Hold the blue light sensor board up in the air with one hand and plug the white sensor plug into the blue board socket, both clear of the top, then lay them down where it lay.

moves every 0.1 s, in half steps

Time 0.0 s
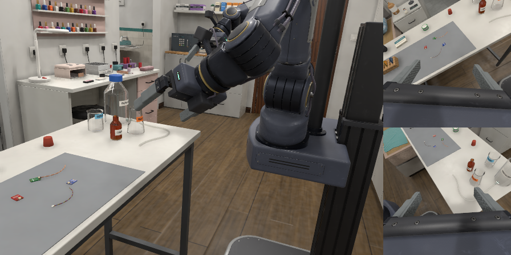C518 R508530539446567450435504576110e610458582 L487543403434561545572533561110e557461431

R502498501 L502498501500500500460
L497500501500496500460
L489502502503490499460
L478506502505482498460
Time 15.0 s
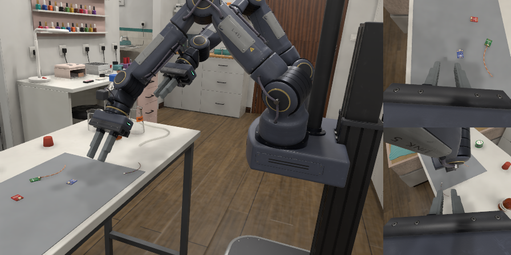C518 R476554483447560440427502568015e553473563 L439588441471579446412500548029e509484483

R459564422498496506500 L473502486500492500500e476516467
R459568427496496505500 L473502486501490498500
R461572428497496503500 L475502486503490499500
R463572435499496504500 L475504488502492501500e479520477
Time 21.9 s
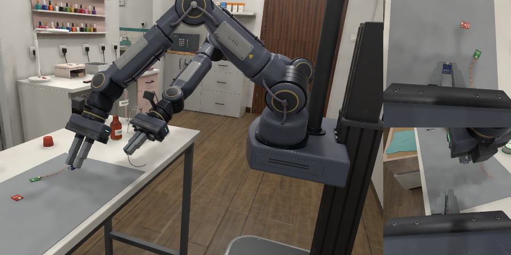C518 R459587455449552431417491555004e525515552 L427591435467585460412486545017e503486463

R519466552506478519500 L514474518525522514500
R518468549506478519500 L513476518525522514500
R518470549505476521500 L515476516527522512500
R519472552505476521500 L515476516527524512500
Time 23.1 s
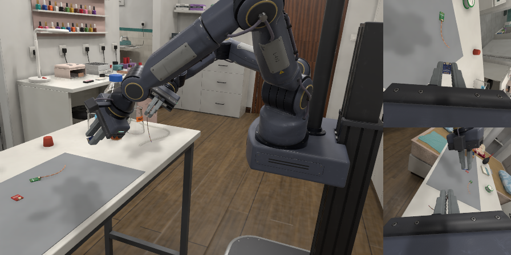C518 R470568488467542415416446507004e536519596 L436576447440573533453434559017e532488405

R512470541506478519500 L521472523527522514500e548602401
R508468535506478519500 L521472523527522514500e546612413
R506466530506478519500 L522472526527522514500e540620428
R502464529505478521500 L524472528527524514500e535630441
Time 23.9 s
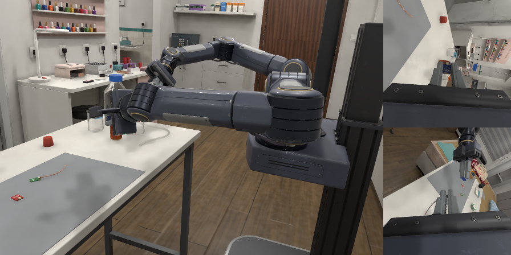C518 R471553501484542411439424476004e540520604 L446564459446538575487408537017e548537379

R495460513505478521500 L529470537525524514500e500606506
R493462512506478519500 L529474537527522514500e496608516
R493462512506478519500 L530472535525522514500e492594521
R493458512505478521500 L532470535525524514500
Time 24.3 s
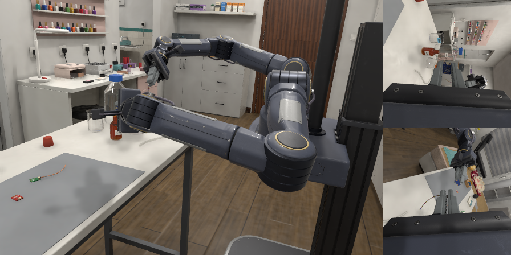C518 R469545504492544410457418464004e538519601 L452558466458518589502402520017e548559382

R493460512505478521500 L532470535527524514500e486582531
R493462512506478519500 L532470534525522514500e483584539
R496462511506478519500 L532470534525522514500e480576542
R496462511506478519500 L532472534525522514500
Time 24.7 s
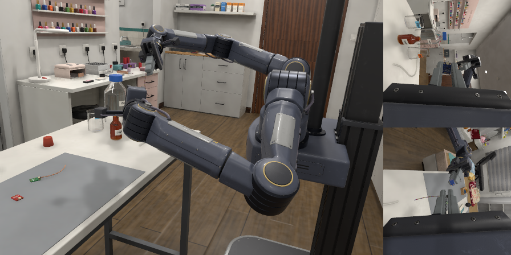C518 R467536506501547412477414454004e536517595 L458552474473496596514401500017e545576390

R496464509505478521500 L532472534525522514500
R498468506505480521500 L533470532525522514500
R500472500506480519500 L533470532524524515500
R505478493506478519500 L533472532524524515500
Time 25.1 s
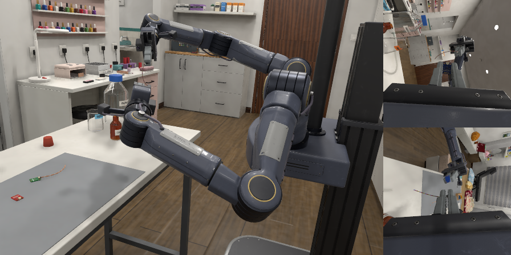C518 R466529507507551414498414449004e533514588 L465545481492476597523405478017e540586398

R508484486505478521500 L531472531525522514500
R516498474506480519500 L530472528523520513500
R525512462505484515500 L531476525521520512500
R527520457504486512500 L526480521520518510500
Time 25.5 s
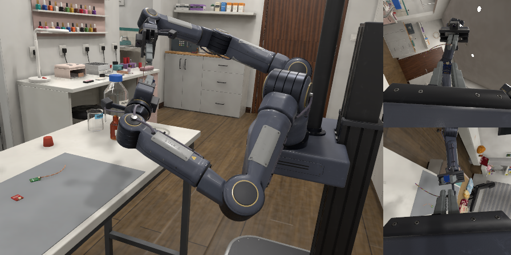C518 R469529502513556418518417447004e531513582 L472540487510459591526413458017e534593407

R524520464503490510500 L521482519516514508500e480508525
R519516473502492507500 L518486515512510507500e484500513
R515510482500496504500 L514490509509508505500e487502512
R511504489 L509494505e492504510
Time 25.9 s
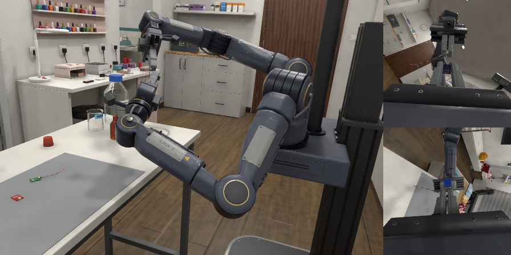C518 R472533495515558420526419447004e530513581 L475537489520451585527419447017e531595412

R505500498499500502500
hold
hold
hold
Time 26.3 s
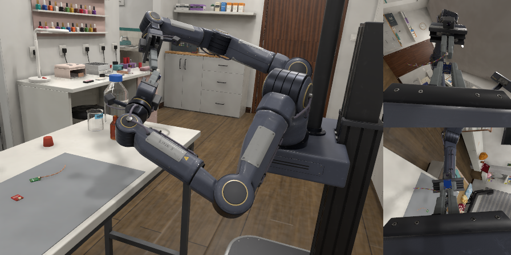C518 R473533494514558420526419447004e531513582 L475537490521451584526420447017e530595412

hold
hold
hold
hold
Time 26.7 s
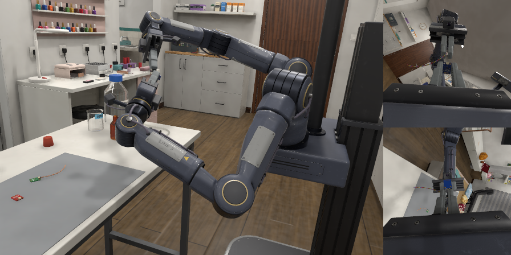C518 R473533494514558420526419447004e531513582 L475537490521451585526420447017e531595412

hold
hold
hold
hold
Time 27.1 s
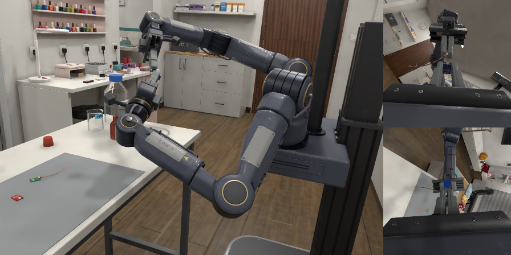C518 R473533494514558420526419447004e531513582 L475537490521451585526420447017e531595412

hold
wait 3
R505500498502498501500
R508502495
R512504492503500503500
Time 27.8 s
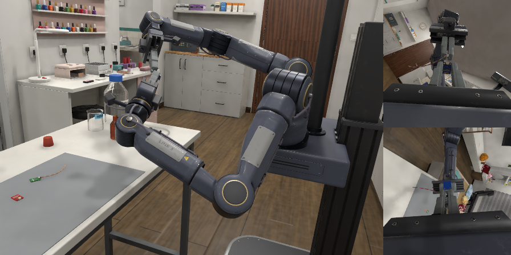C518 R473534493515559420527420446004e530513581 L475537490521451585526420447017e531595412

R513504494503500503500
R510502495
R505500498
R504500500502498501500
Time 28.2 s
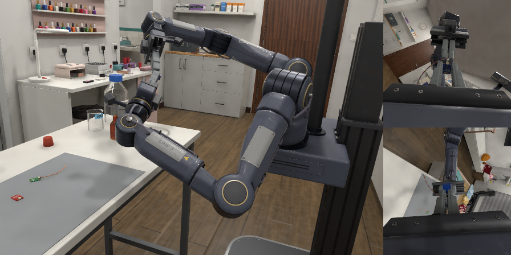C518 R475535492514560421528421445004e531512582 L475537490521451585526420447017e531595412

hold
R504498500
hold
hold
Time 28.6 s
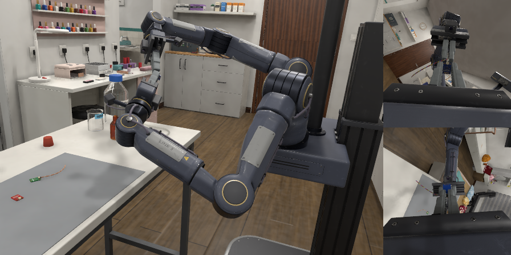C518 R475535492515560422529422445004e531512581 L475537490521451585526420447017e531595412

hold
hold
hold
hold
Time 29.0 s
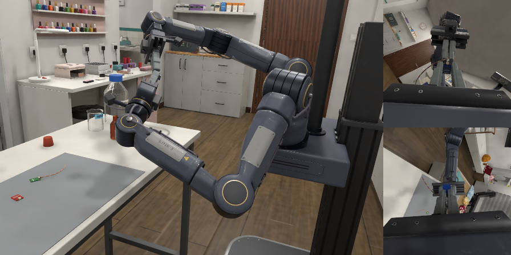C518 R475535492515560422529422445004e531512581 L475537490521451585526420447017e531595412

hold
hold
hold
hold
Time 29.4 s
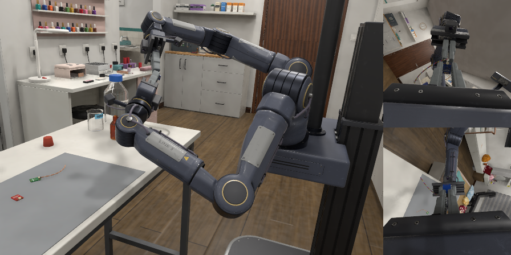C518 R475535492515560422529422445004e531512581 L475537490521451585526420447017e531595412

hold
hold
hold
hold
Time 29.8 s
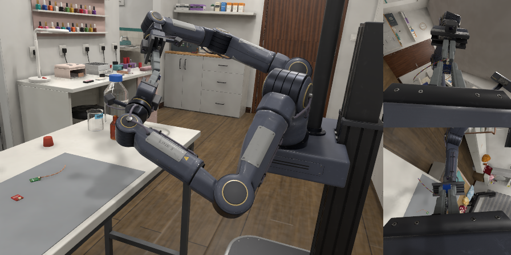C518 R475535492515560422529422445004e531512581 L475537490521451585526420447017e531595412

hold
R504500501497502501500
hold
R506500500
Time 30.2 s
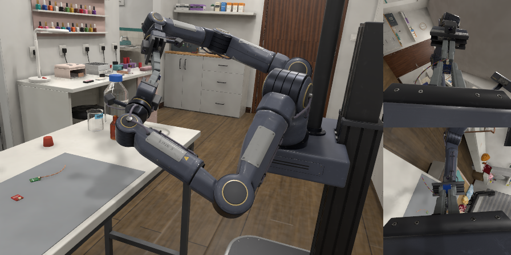C518 R475535492514560421528421446004e531512582 L475537490521451585526420447017e531595412

hold
R504500500
hold
R504500501
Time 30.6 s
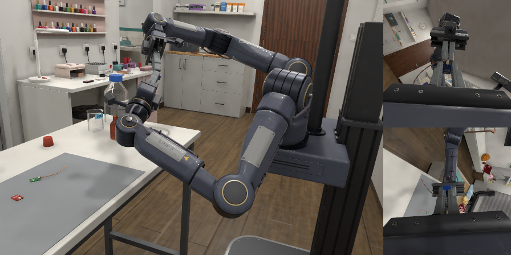C518 R475535492514560421528421445004e531512582 L475537490521451585526420447017e531595412

hold
hold
hold
hold
